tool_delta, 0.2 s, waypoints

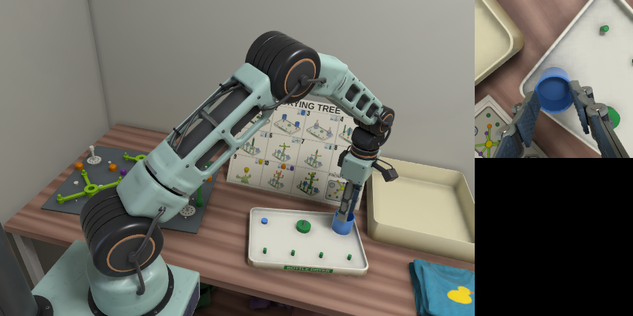R 331 660 733, 0 100 -1, -61 0 -79, 43. Base. Camera 747, 3 57 82, 100 -5 0

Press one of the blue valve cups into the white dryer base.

R500501497500500500503 B500500500
